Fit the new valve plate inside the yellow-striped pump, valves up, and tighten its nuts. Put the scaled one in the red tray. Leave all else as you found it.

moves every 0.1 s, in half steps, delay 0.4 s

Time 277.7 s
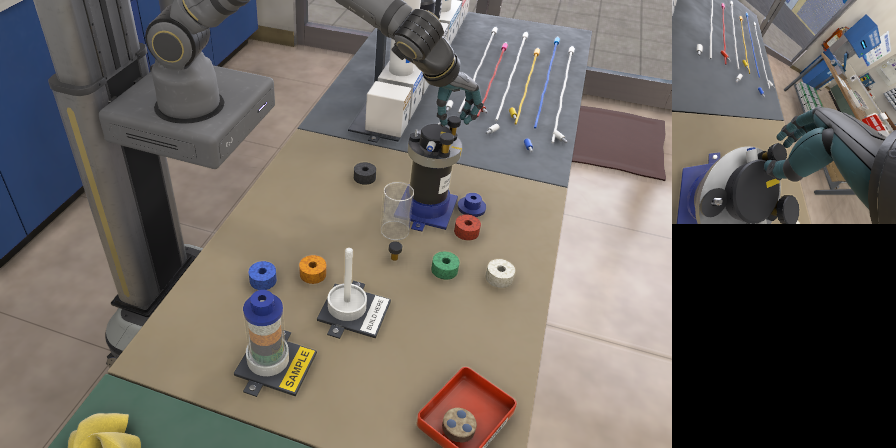C541 R553658504500600499588501547032t513517604i518562605m503561605e467597531

hold
hold
Rt500502500i499498500m500497500
Rt500505500i499495500m500495500
Rm500495500
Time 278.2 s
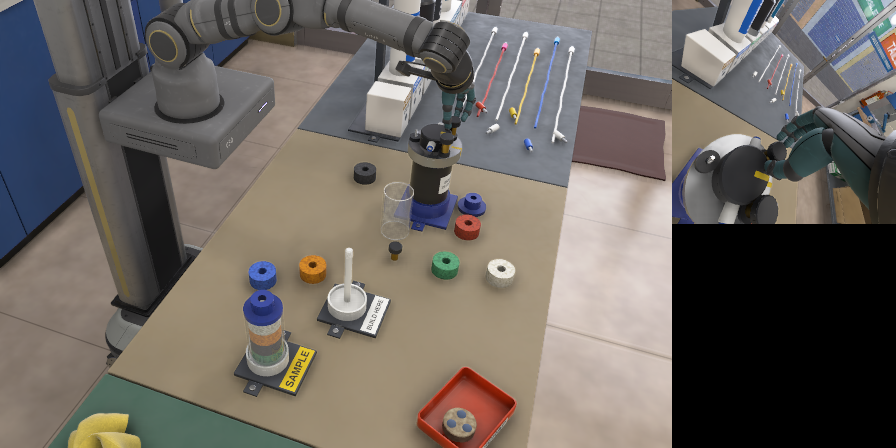C541 R553658503500600500560500580032t513517604i518562605m503561605e473612521

Rt500504500i500495500m500495500
R500498498500502502500t500504500i500495500m500495500
R500498498500506502500t500504500i500495500m500495500
R500500498500514500500t500499500i501500500m500494500
R500500500500530500500t500504499i500497499m500498499
R500500500500564500500t501510497i500494498m501497498e473416557
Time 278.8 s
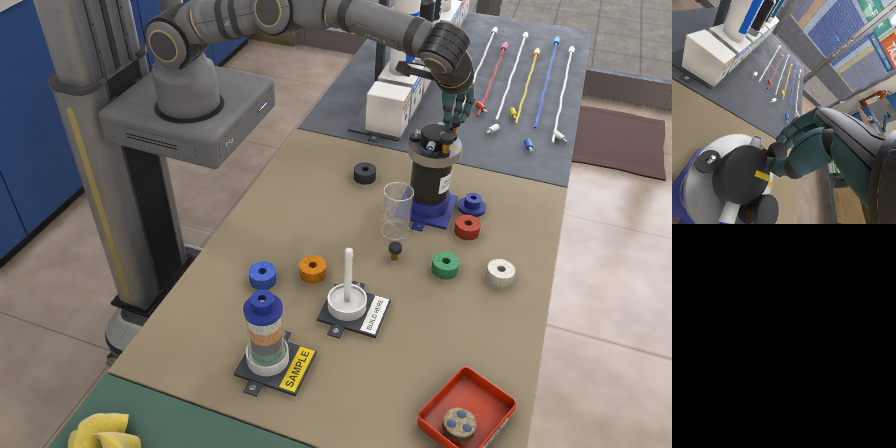C541 R553658503500600500561500580022t513522604i517557605m503556605e473612521

R500500500500598500500t501514496i499492497
R498498500500622500500t501510497i499494498
R498498500498634500500t501512497
R498500500498636500500t502513496i500493498m500497498
R498500500498636500500t502514496i500491498m500495498e491484620
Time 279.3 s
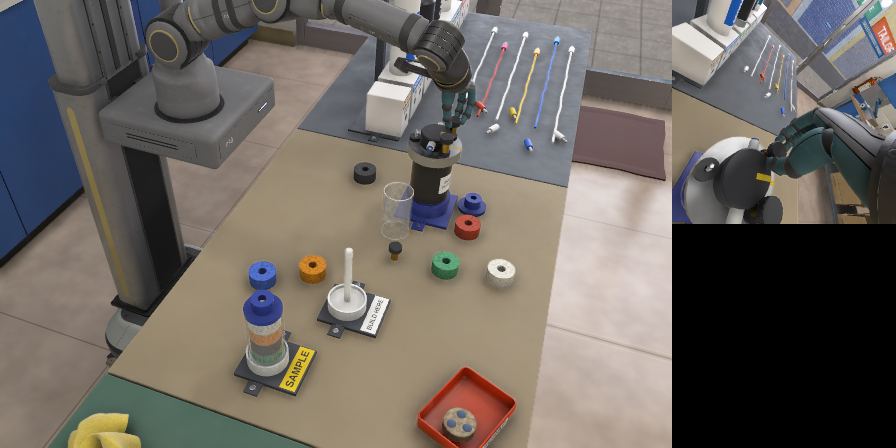C541 R553658503499600500573501569019t513522604i518554605m503553606e471606525

R498502500498636500500
R500500500498636500500t502512497i499490497
R500498500496636500500
R502496500496638500500
R502496500496638500500
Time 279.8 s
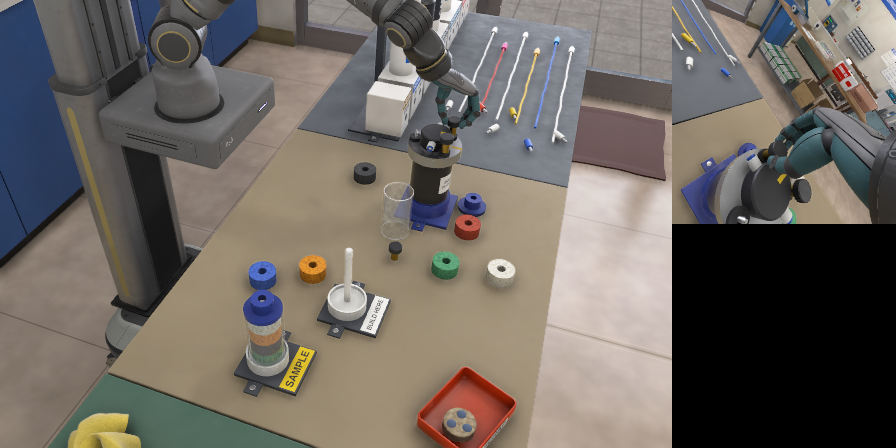C541 R553658503499600501599502483018t513525604i518555605m504554605e464591545

R502498500496634500500
R500498500496618500500
R500500500498596502500
R498500500498562502500
hold
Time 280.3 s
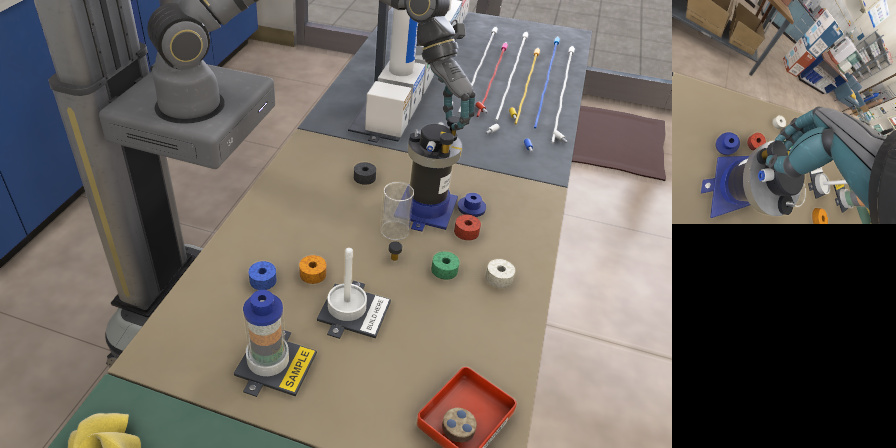C541 R553658503499600502540502408017t514524604i518555605m504553605e473608566

hold
hold
hold
Rt501510497i500493498m500497499
R498498500502498500500t500503499i500498499m500499499
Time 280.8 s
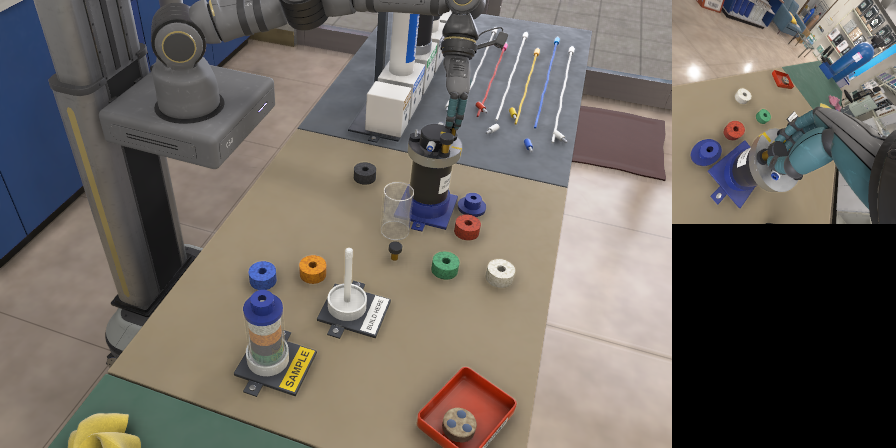C541 R553658503500600499478499402017t513524604i518554605m503553605e482622551

R498498500502494500500t500499500i500501500m500501500
R498498500500490500500t500499500i500501500m500501500
R500498500500470500500t500498500i500502500m500502500
R500498500500448500500t500497500i500502500m500503500e477468578
R498498500500418500500t500495500i500505500m500507500
R498498500500394498500m500507500
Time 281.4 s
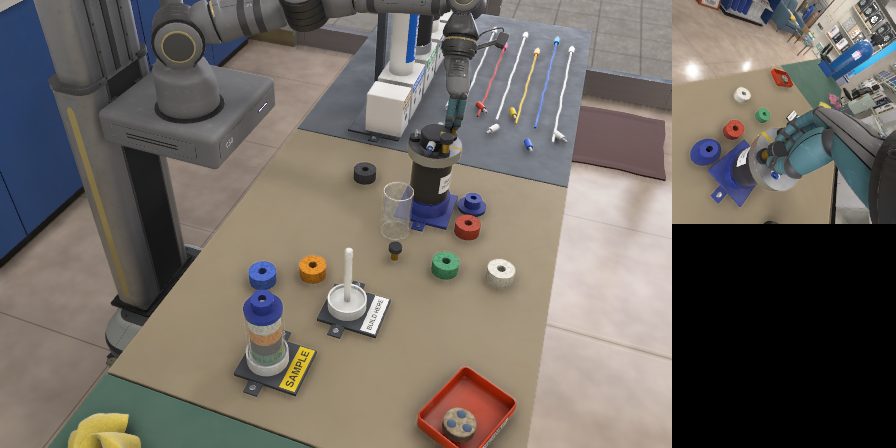C541 R553658503499600500478500402019t513523604i518555605m503554605e482622551

R496498498500378498500m500504500
R494502497500372500500
R496504496500372500500e444394439
R496502496500372500500
R498498498500372498500
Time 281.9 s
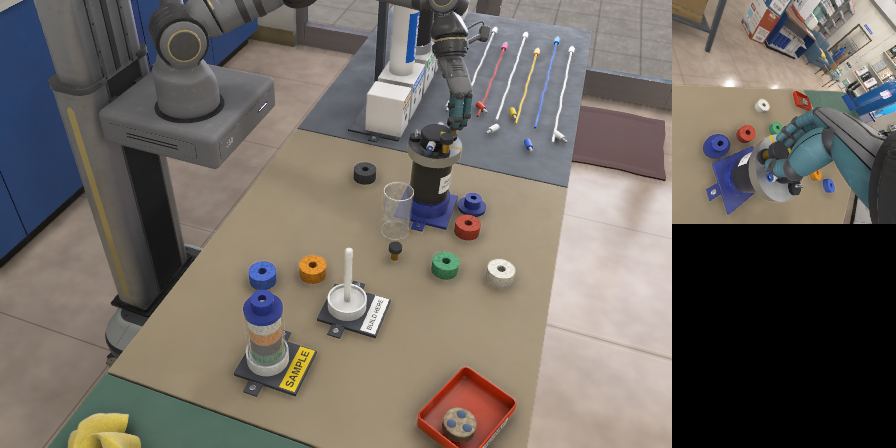C541 R554658504499600501520501402029t513519604i518560605m503560605e476613565

R500494498498370496500
R502492498500370496500e495494385
R503492494500370496500e516528395
R501496494502368498500
R499498494502372498500
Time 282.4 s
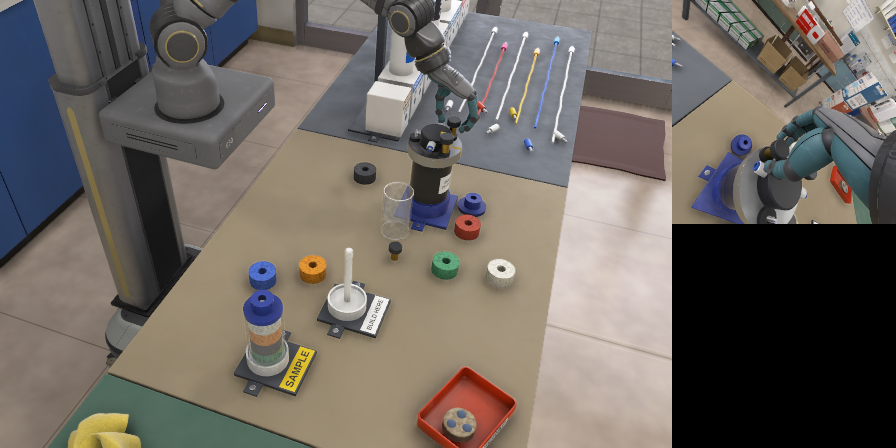C541 R553659504498600501590502457032t513517604i518561605m503562605e465593553

R499500494504386498500
R497500494504406500500
R494502495502440500500
hold
hold
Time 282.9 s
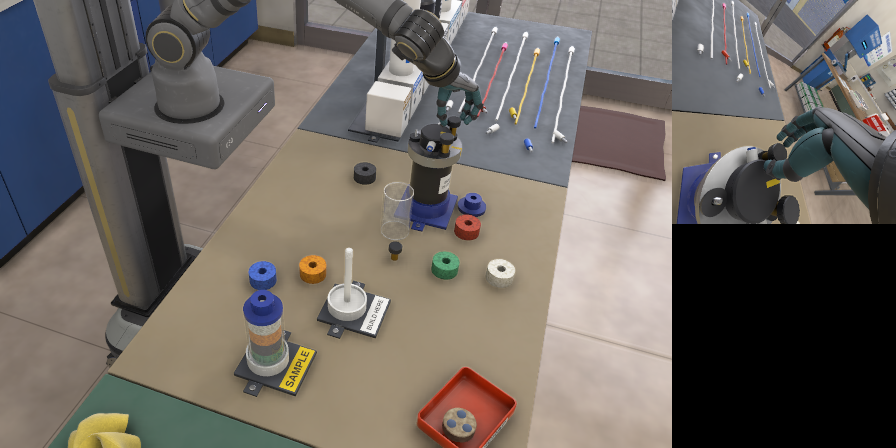C541 R553658504499600499588501547032t513517604i518561605m503562605e467598531

hold
hold
Rt499502500i500498500m500497500
Rt499505500i500495500m500495500
R500498500m500495500
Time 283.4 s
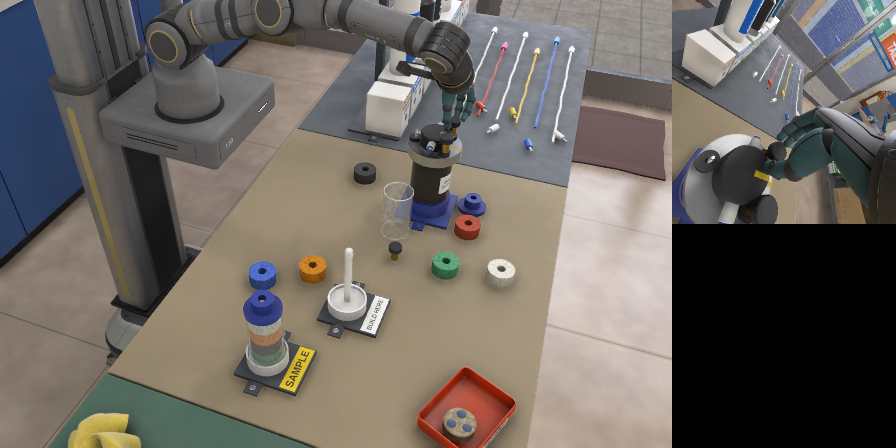C541 R553658503500600500560500580032t513517604i518561605m503562605e473613521

R500498500500502500500t500504500i500496500m500495500
Rt500503500i500495500m500495500
R500498498500506500500t500503500m500495500
R500500498500514500500t500499500i500495500m500495500
R500500498500530500500t500502499i499498499m500499499
R500500500500564500500t501508498i499495498m500498498
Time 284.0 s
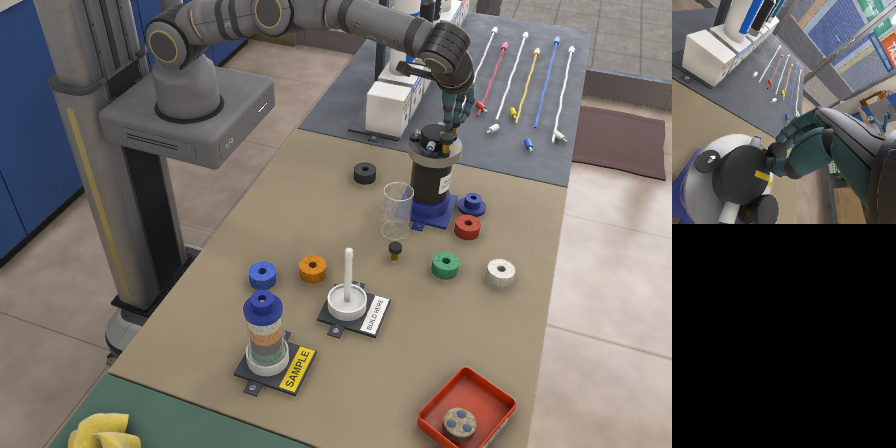C541 R553658503500600500561500580023t512522604i518557605m503557605e473613521

R498500500500598500500t502515496i499492497m500497498e459396578
R498498500500622500500t502516496
R496498500500632502500m500497499
R498500500500636502500i500492498
R498502500498636502500i500491497
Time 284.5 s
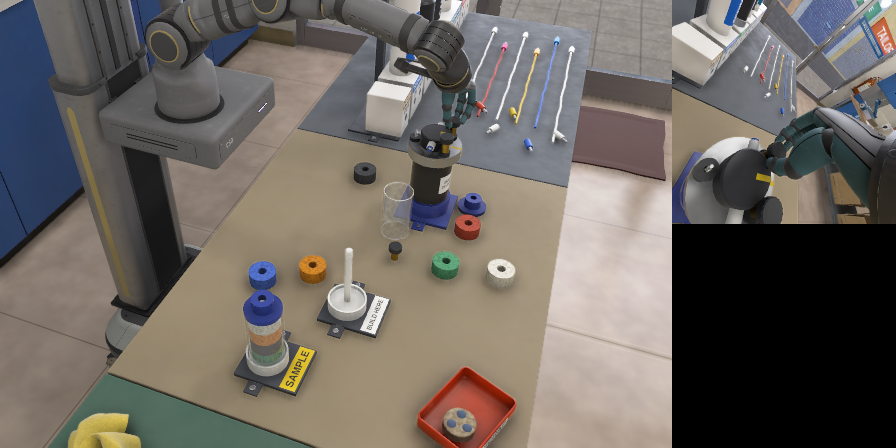C541 R553658503500600500573500569019t512522604i518554605m503553605e471606525

R498502500498636500500t502513496i499490497m501495498e513520632
R500500500498636500500
R500498500496636500500
R502498500496638500500
R502498500496638502500
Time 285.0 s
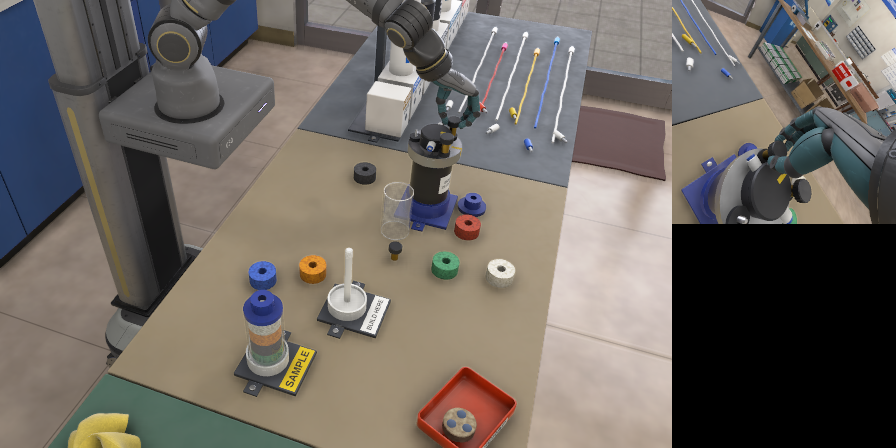C541 R553658503498600501598502483017t512525604i518555605m503554605e464591545

R502498500496634502500
R500498500496618502500
R500500500496596502500
R498500500498562502500
hold
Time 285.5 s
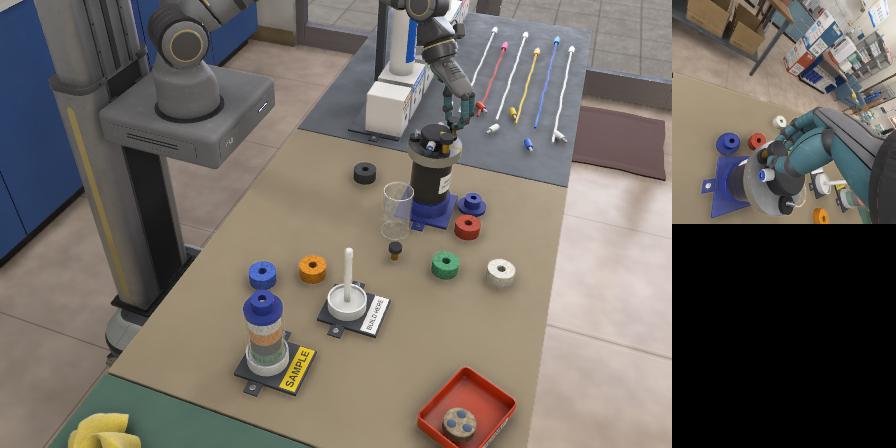C541 R553658503500600502540502408017t512524604i518555605m504553605e473608566

hold
Rt503511497i500492498m500496499
Rt503509498i500493498m500497499
hold
Rt501504499i499496499m500498499
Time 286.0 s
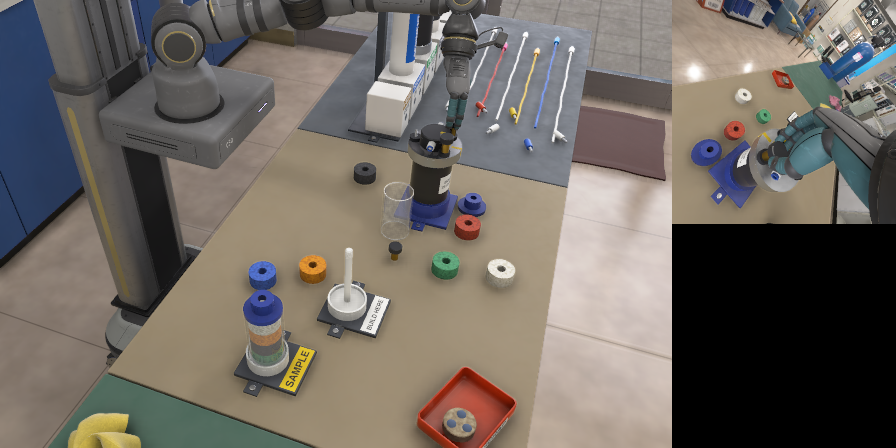C541 R553658503500600500478500402017t511524604i518554605m504553605e482622551

R498498500500498500500t499500500i499500500m501500500
R498498500500496500500t500499500i500501500m500501500
R498498500500494500500t500499500i500502500m500502500
R500498500500482500500t500498500i500502500m500502500
R500498498502462498500t500497500i500502500m500503500
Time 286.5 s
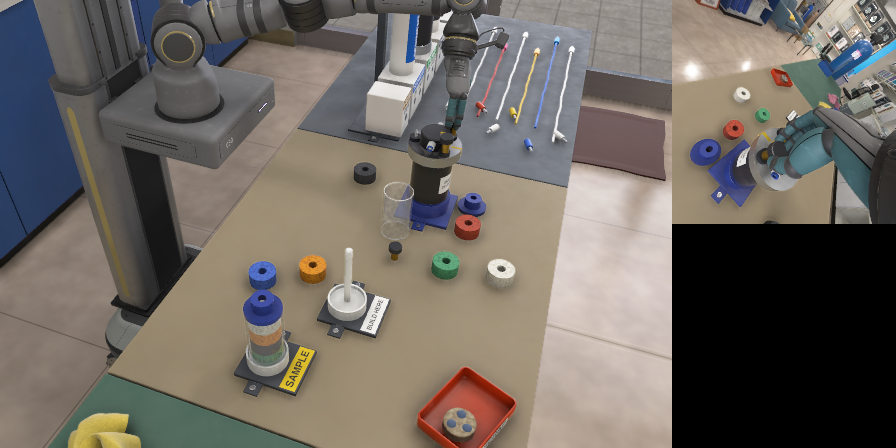C541 R553658503499600500477500403018t512523604i518555605m503554605e482622550

R500498500502432500500t500495500i500504500m500506500e468456585
R498500500500404500500
R496500500500384500500t501497500
R494500497500376498500
R494502495500372498500
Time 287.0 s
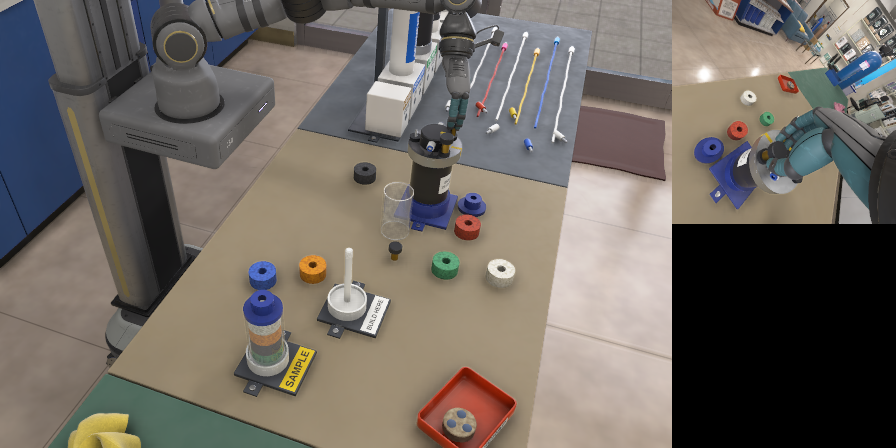C541 R553658503500600501491501400024t512521604i518558605m504557605e481620555

R496502496498372498500
R498500498498370498500e454418388
R500496498498370498500
R500492498500370498500
R500492496500370498500
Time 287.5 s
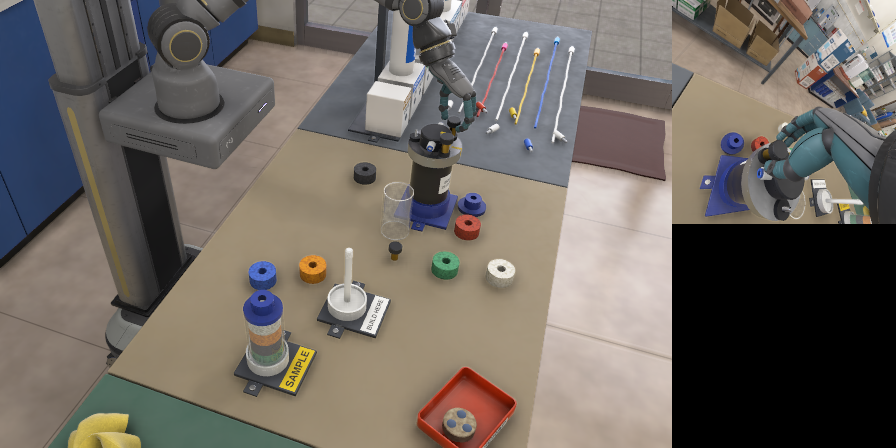C541 R553659504499600502568502427031t513517604i518561605m504561605e470601564

R501494494502370496500
R501496494502370498500
R499498494504378498500
R499500494504394500500
R497502494502422500500
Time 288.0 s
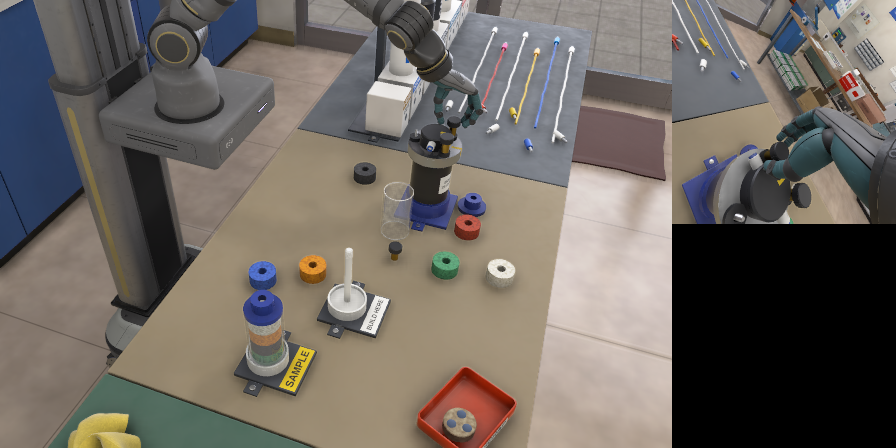C541 R553658504498600499599502512031t513517604i518561605m504561605e464591541

R494504495502456500500
hold
R496500500
hold
hold
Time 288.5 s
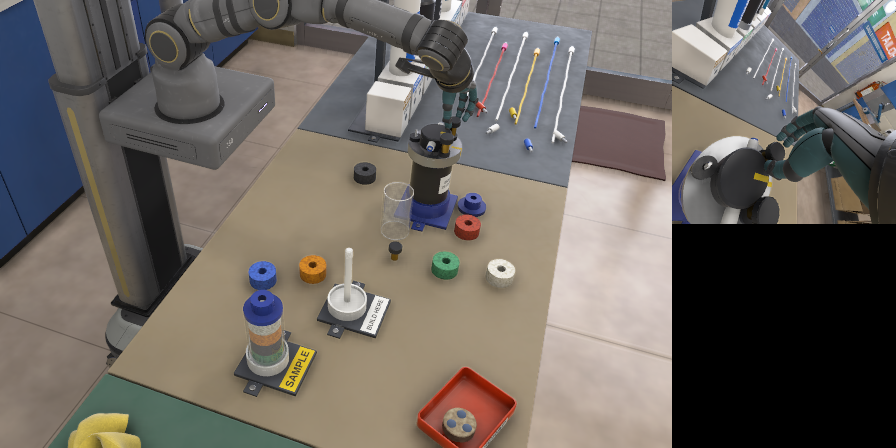C541 R553658503500600500563500577031t513517604i518561605m504561605e472610522

Rt500503500i500497500m500497500
R498498498500502500500t500505500i500495500m500495500
Ri500495500
Rt500504500i500494500m500495500
R500500500500504500500t500503500i500494500m500495500
R500500500500506500500t500503500i500499500m500495500
R500500500498514500500t500499500m500495500
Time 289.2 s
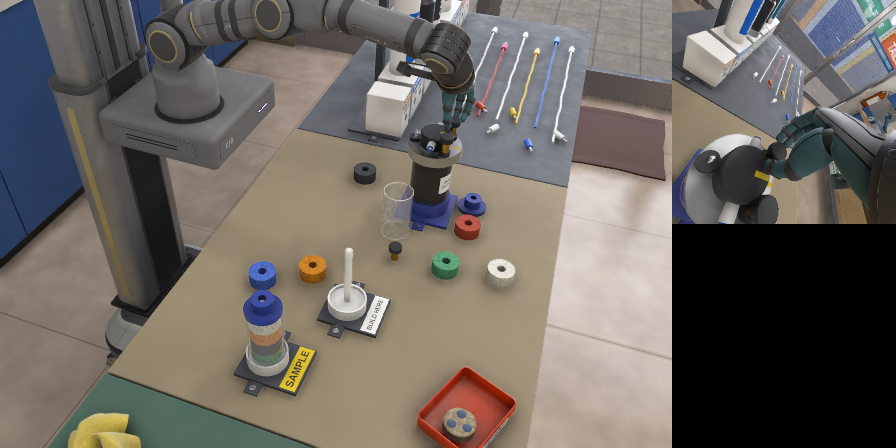C541 R553658503500600500560500580027t513519604i518559605m504559605e473614520

R500500498498528500500t500504499i499495498m500499499
R500500498498562500500t501510497i499491497m500498498e472416555
R498500498500598500500t501511497
R498498500500624500500m500498499
R498500500500634500500
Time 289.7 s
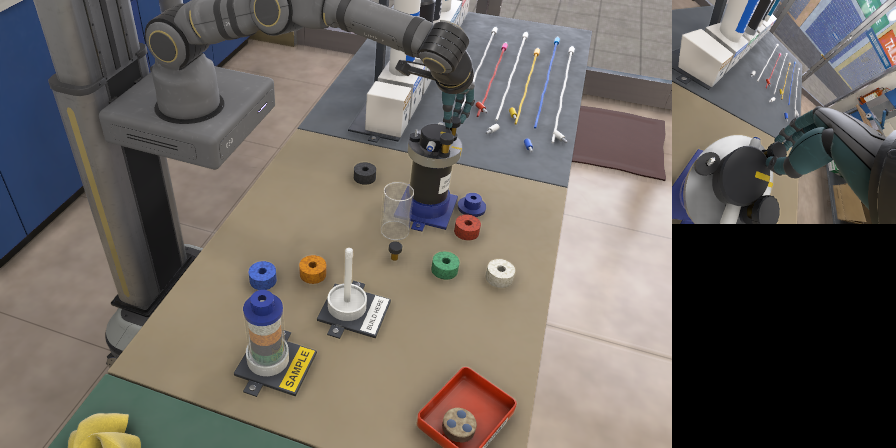C541 R553658503500600500563500577020t513522604i518555606m503554606e472611521

R496500498498636500500t501512497i500491498m500497499e472452608
R496502498498636500500t502513497
R498502498498636500500t502513497i499489497m500496499
R498500498498636500500i499488496m500495498
R500500498498636500500
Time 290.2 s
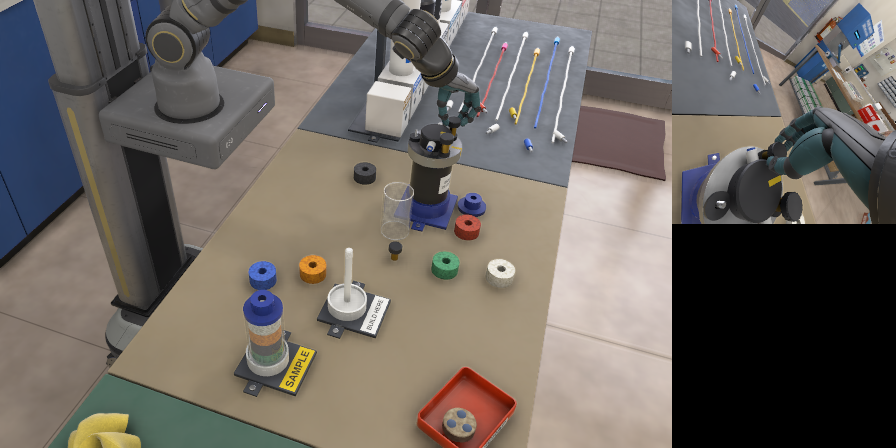C541 R553658504499600500598501522018t513523604i518553605m503554605e465593536

R500498500496636500500i499487496
R500498500496636502500
R500498500496634502500
R500500500498620502500
R498500500498596500500
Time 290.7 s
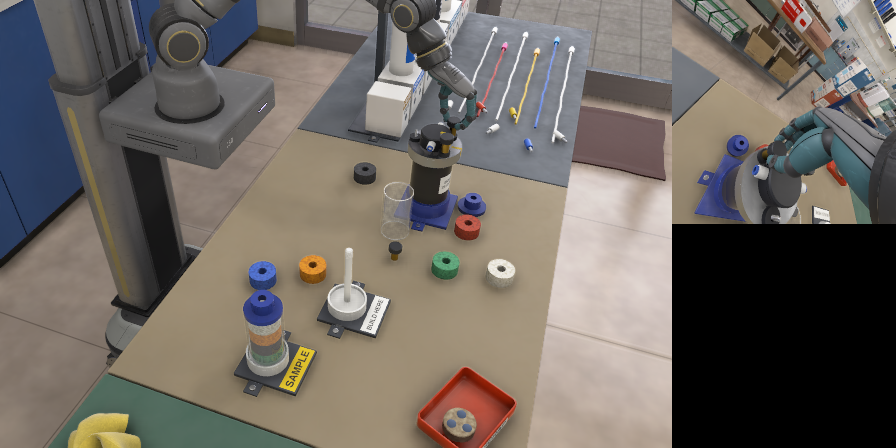C541 R553658503500600502572502431017t513524604i519554606m503554605e468597561

R496500500498562500500
hold
hold
hold
hold
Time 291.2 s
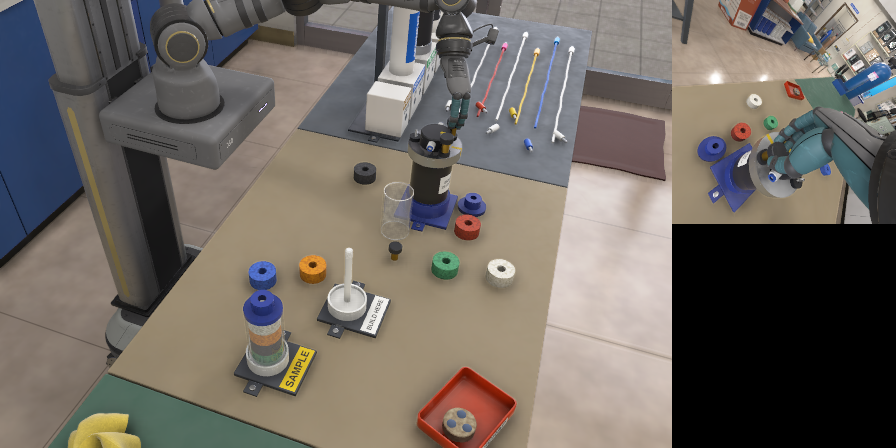C541 R553658503500600500490500400017t512524604i518553605m503553604e480619557

R498500500502498500500t501510497i499492497m501498499
Rt500504499i500497499m500499500
R498500500502494500500t500499500i500501500m500501500
R498498500500488500500t500499500i500501500m500501500
R500498500500470500500t500498500i500502500m500502500
R500498500500448500500t500497500i500502500m500503500e477468578
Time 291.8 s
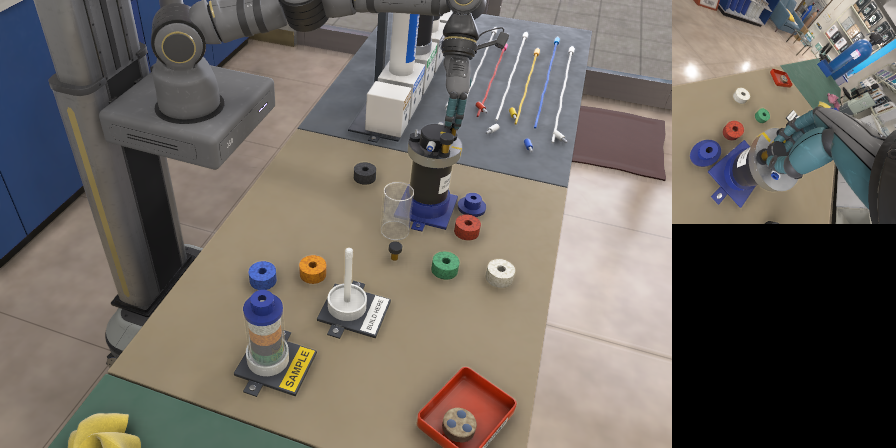C541 R553658503500600500477500403017t513524604i519554605m503553604e481622551

R498498500500418500500t500494500i500507500m500506500
R498498500500394500500t500496500i499505500
R496500498500378500500
R496502498500372500500
R496504498500370500500
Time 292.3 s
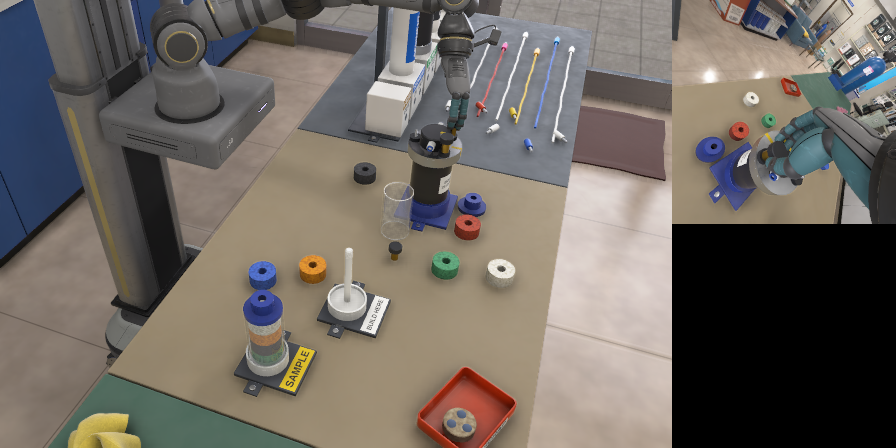C541 R553658504500600500497500400023t513521604i519557606m503556605e480618557

R496502498500372498500m500501500
R498498498500372498500e459432379
R500492498498370498500
R502492498498370496500
R500492496500370496500t498500500
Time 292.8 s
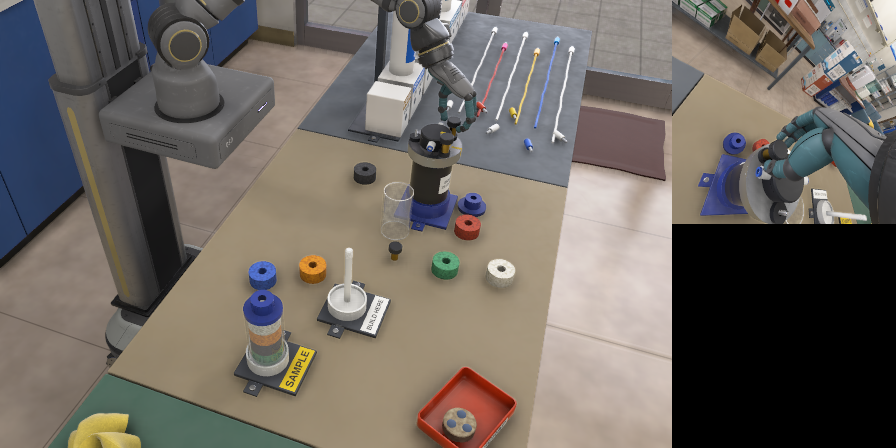C541 R553659504499600501575502434031t513518604i518562606m503561605e469599563

R501496494502370498500
R501496494504372498500
R499500494504386500500
R497500494504406500500
R494502495502440500500
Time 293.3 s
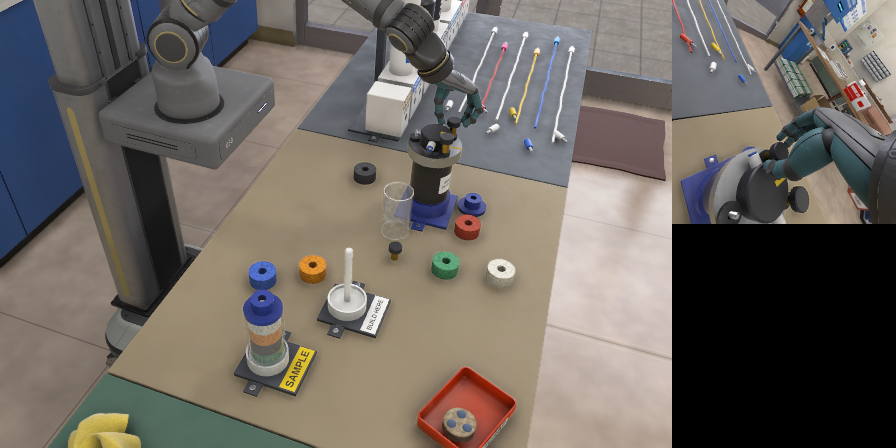C541 R553658504499600499598501520032t513517604i518562606m503561605e464591539

hold
R496502498500490500500
R498500500
hold
hold
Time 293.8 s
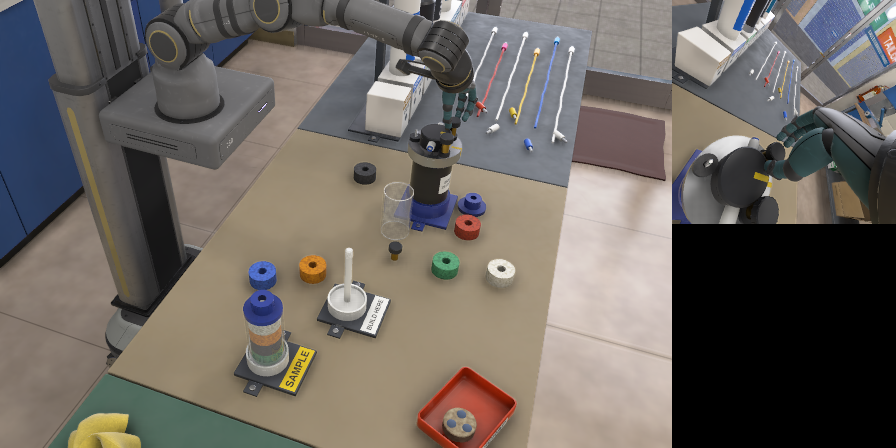C541 R553658503500600500562500578032t513517604i518562606m503562605e472611522

Rt500505500i500494499m500496500
hold
R500498500500502500500i500494500
Rt500504500i500496500m500496500
R498498500500504500500t500504500i500496500m500496500
R498498498500506500500t500499500i500497500
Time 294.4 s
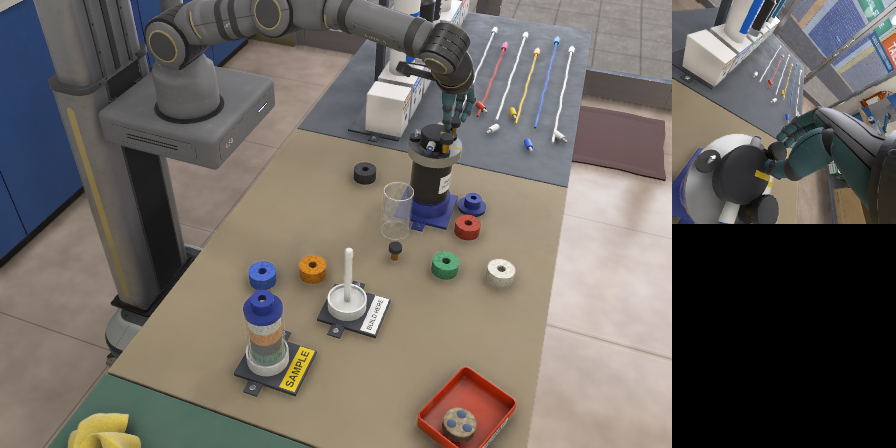C541 R553658503500600500560500580028t513519604i518559605m503560605e472613520

R498498498500514500500i499500500m500496501
R500500498500528500500m500496501
R500500500500562500500m500498500e472420553
R500500500500598500500t500507499i500495499
R498498500500624500500t501512498i500492498m501498498
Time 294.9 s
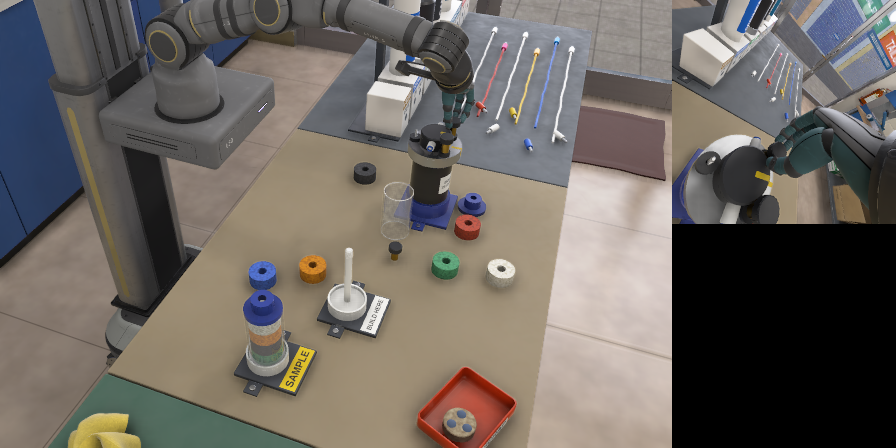C541 R553658503500600500562500578021t513522605i518555606m503555605e472611521

R496498500500634500500t501514496i500491497
R496500500500636500500t503514496i500491497m500496498
R496500500498636500500t503514496i500489497m500495498e493484620
R498500500498636500500
R500498500498636500500t503512497
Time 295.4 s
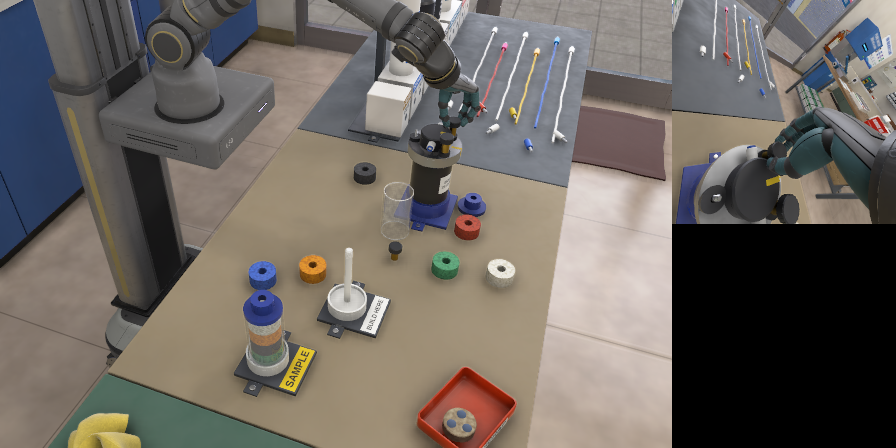C541 R553658503499600500595501531018t512523604i517554605m503553605e466596532

R500496500498636500500i499487496
R502496500496636500500
R502496500496638502500
R502496502496634502500
R500498502496618500500
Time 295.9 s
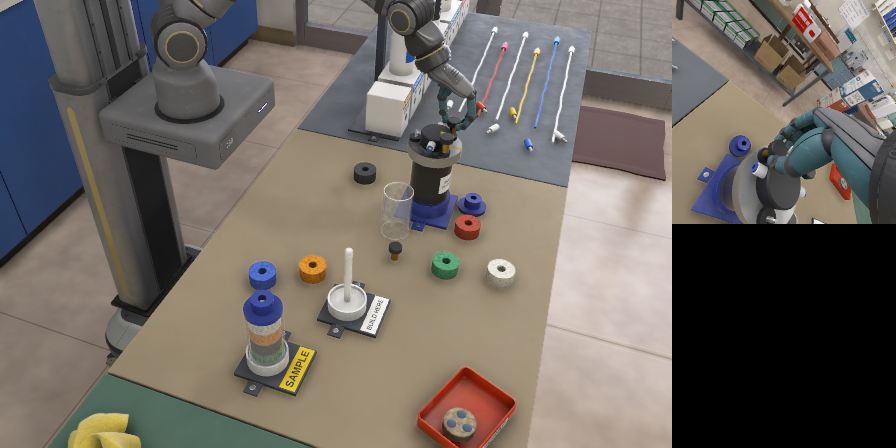C541 R553658503499600502579502438017t513525604i519555606m503554605e466593556

R500498502496596500500
R498498500498562500500
hold
Rt504514496m500496499
hold
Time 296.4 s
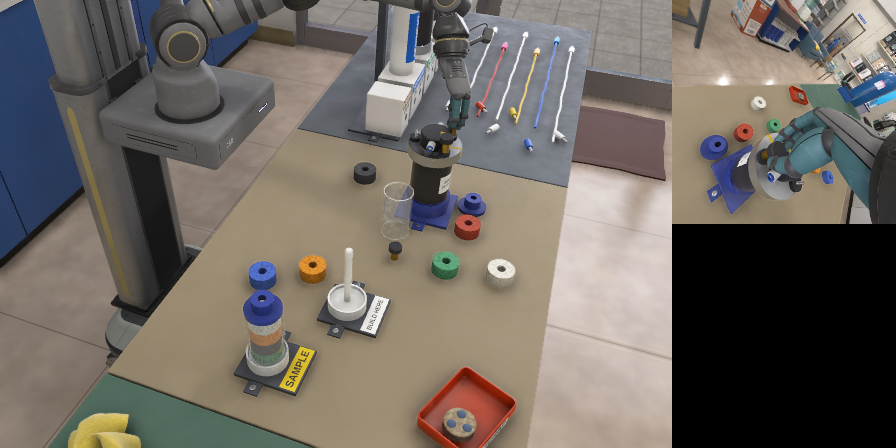C541 R553658503500600500497500400017t512524604i519554605m503553605e478616562

hold
R498498502t503510497i499491497m500498499
R498498502502498500500t501504499i499497499m500499499
R498498502500494500500t500499500i500501500m500501500
R498498500500490500500t499498500i500501500m500501500
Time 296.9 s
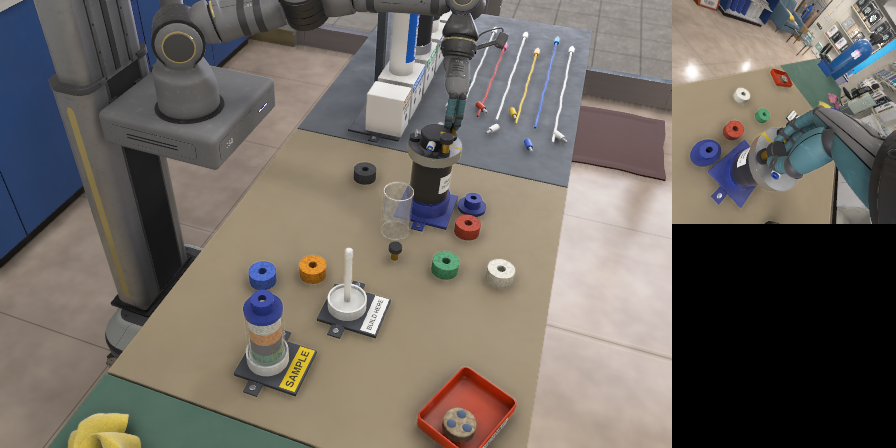C541 R553658503500600500477500403017t512524604i519554605m503553605e481622551

R498498500500470500500t499498500i500501500m500502500
R500498498500448500500t499497500i500501500m500503500e476466572
R498498500500418500500t500495500i500505500m500507500
R498498498500394500500i499506499
R496500498500378500500i499505499
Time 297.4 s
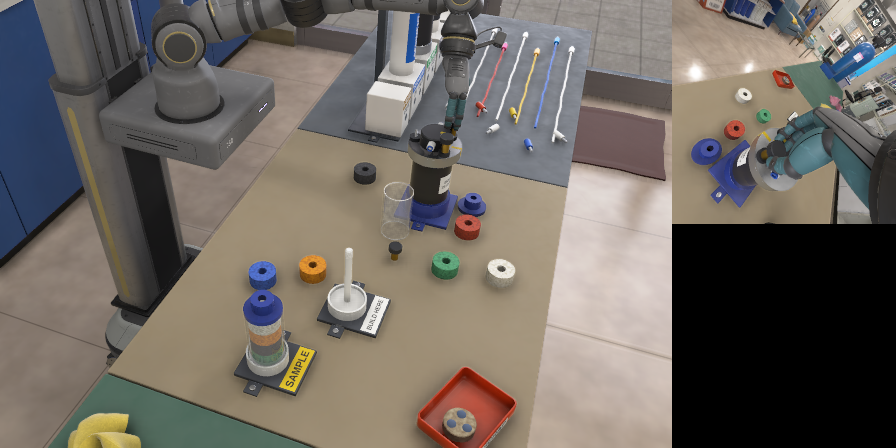C541 R553658503500600500481500402021t513522604i519556606m503554605e481621553

R496502496500372500500i499502500
R496504498500372500500
R498502496500372500500i500499500e449408398
R500498498498372498500
R500492496498370496500
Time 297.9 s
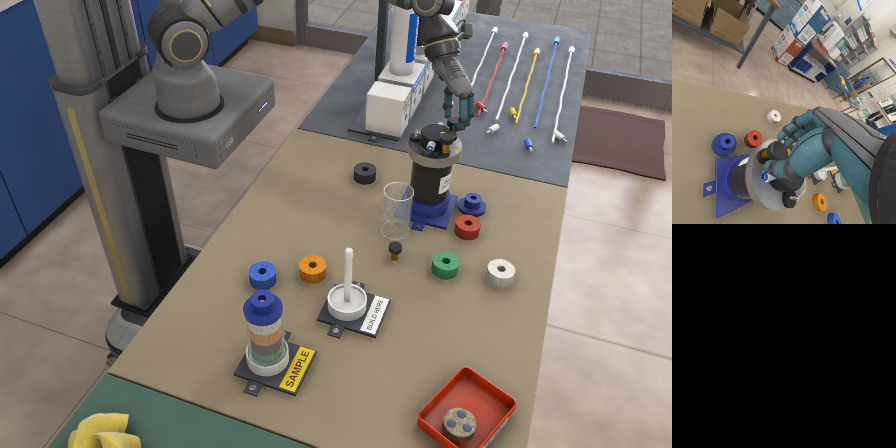C541 R553658504500600501546501411031t512518604i518562605m503561605e473608566

R502490496500370496500e493498382
R501492492500370496500e516530393
R503498494502368498500
R500498496502372498500
R500500496502386500500
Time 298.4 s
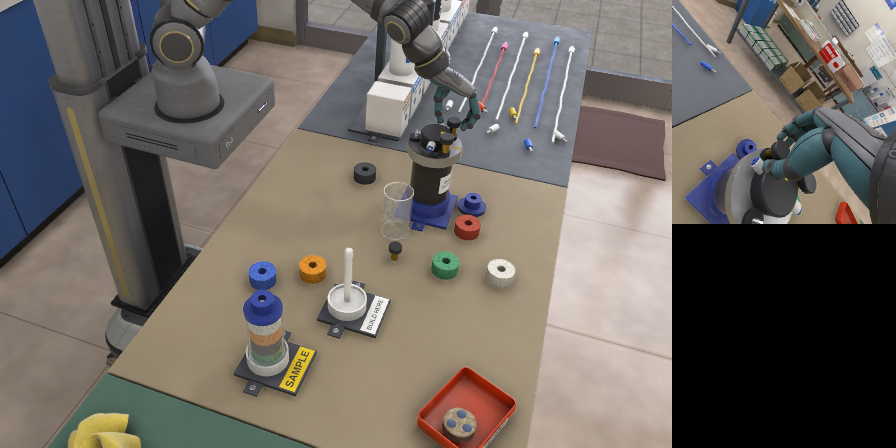C541 R553659504499600500599501483032t515517604i518561605m503561605e463590547

R497500494502406500500
R494502495502440500500
R494502497502470500500
hold
hold
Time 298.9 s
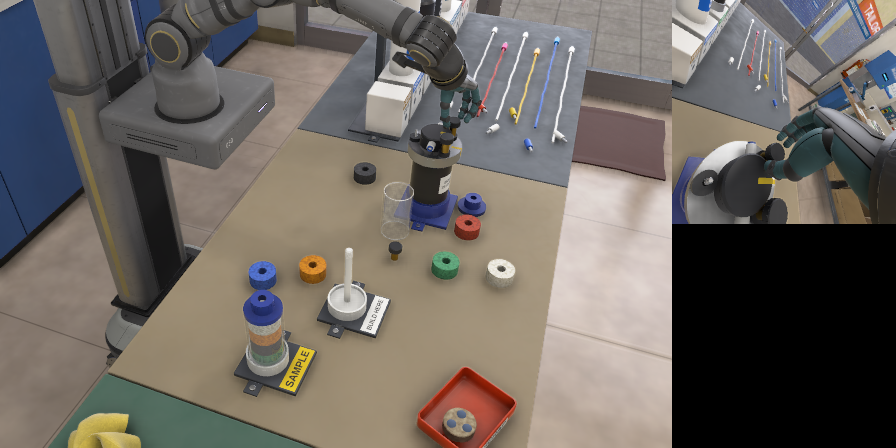C541 R554658504500600499575501567032t513517604i518561605m503561605e469602527

hold
Rt500503500i500498500m501497500
Rt500505500i500496500m501495500
R500500498500502500500
Rt500504500i500496500m500495500
R500498498500504500500t500504500i500496500m500495500
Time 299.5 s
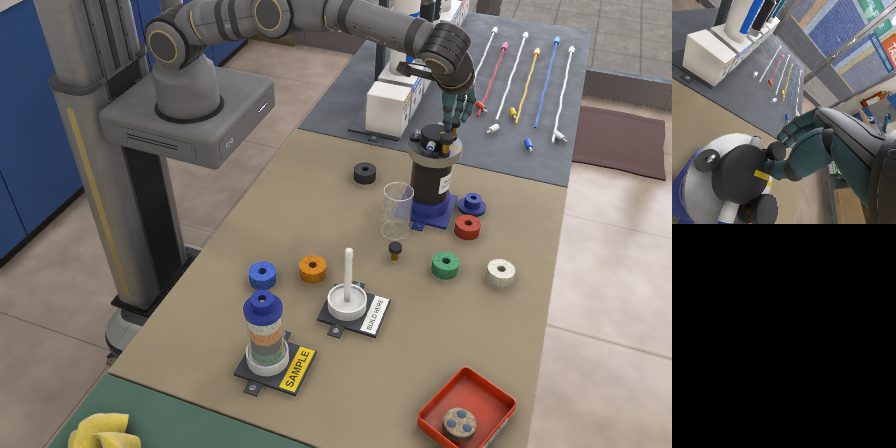C541 R553658503500600500560500580032t513517604i518561605m503561605e473613520

R500498500500506500500t500504500i500496500m500495500
R500498500500514500500t500499500i500501500m500495500
R500500500500528500500t500504499i500497499m500498499
R500498500500564500500t501514496i499492498m500497498
R498498500500600500500t502521493i499488496m500495497
